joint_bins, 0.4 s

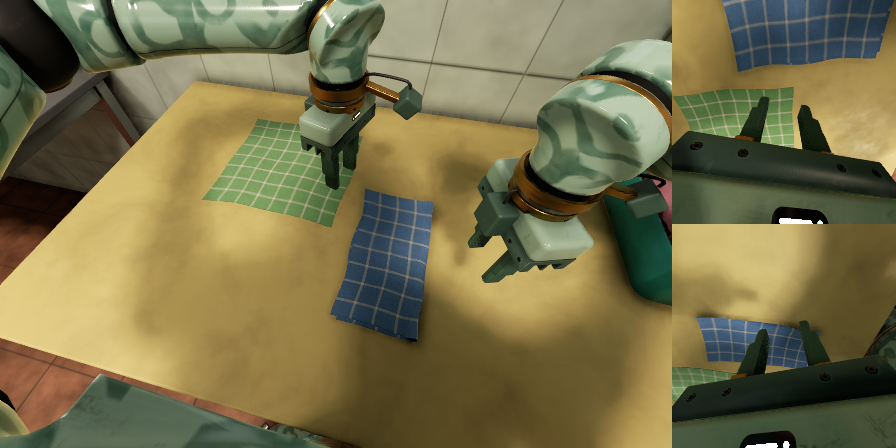R joints 100 38 -84 124 -127 115 117, 416 -120 907, -1 3 -100, -94 -35 0, 40. L joints 109 29 -94 100 -117 105 109, 512 97 913, 0 -3 -100, -95 32 -1, 39. Torso joints 223. Base. Head 15 55. Camera 187 19 1245, 55 15 -82, 26 -97 0

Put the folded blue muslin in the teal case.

123 126 135 106 122 131 161 93 122 147 139 160 120 133 196 89 128 128 128 128 128 128
